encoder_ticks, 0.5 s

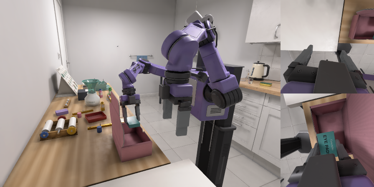R joints 108 5 77 77 -37 -78 -11, 483 130 112, -6 34 -94, 99 16 0, 54. L joints 160 -17 -47 106 53 -89 -26, 399 431 240, 0 0 -100, 0 -100 0, 94. Torso joints 676. Base. Camera 577 813 447, -19 -94 -28, -98 19 1
3276,2104,2927,2925,1629,1156,1922,54,3873,1850,1509,3251,2653,1035,1758,94,676,0,0,2048

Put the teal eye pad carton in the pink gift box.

3205,2068,2890,2853,1587,1205,1855,52,3874,1848,1509,3253,2653,1035,1758,94,676,0,0,2048
